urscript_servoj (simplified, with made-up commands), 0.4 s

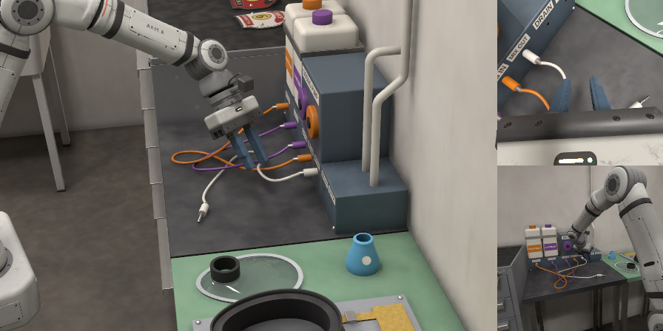R joints 4 23 100 -43 50 91, 626 -154 893, 19 -53 -82, -94 -35 1, 28. Torso joints 324. Base. Camera 9 -1464 1677, 37 80 -48, 90 -44 -4
servoj([0.0676, 0.4061, 1.7422, -0.7433, 0.8739, 1.5950])
rq_move(191)
set_torso([0.324])
set_base([0.000, 0.000, 0.0000])

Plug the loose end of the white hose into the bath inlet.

servoj([0.0416, 0.4420, 1.6743, -0.6001, 1.2165, 2.0111])
